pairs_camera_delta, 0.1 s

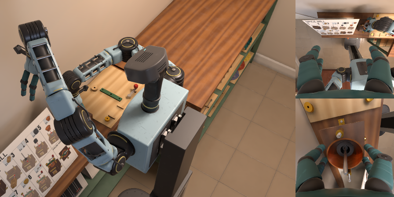R -351 66 1809, -10 65 75, 75 55 -38, 91, tips 19 -54 131, 19 54 131, -19 54 131, -19 -53 131. L -365 -53 1308, -9 65 76, 51 -62 59, 112, tips 19 66 131, 19 -66 131, -19 -66 131, -19 66 131. Base. Camera 1572, 9 -65 -76

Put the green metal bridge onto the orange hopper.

R: position x=+3 y=-14 z=-14 rotation rx=-0.1 ry=+0.4 rz=+0.3 grip=-6 thumb thumb_x=+0 thumb_y=+6 thumb_z=+0 index index_x=+0 index_y=-5 index_z=+0 middle middle_x=+0 middle_y=-5 middle_z=+0 ring ring_x=+0 ring_y=+5 ring_z=+0 | L: position x=+0 y=+0 z=+0 rotation rx=+0.0 ry=+0.0 rz=+0.0
